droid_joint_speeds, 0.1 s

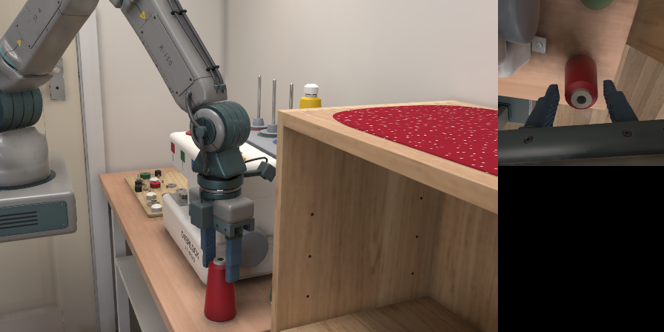R joints 53 41 -3 101 2 38 -72, 361 -430 788, 0 -1 -100, 26 -96 1, 53. Torso joints 450. Camera 114 -1116 1160, 38 88 -27, 92 -39 2

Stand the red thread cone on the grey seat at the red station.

[0.00, 0.00, 0.00, 0.00, 0.00, 0.00, 0.00, 0.88, 0.000]
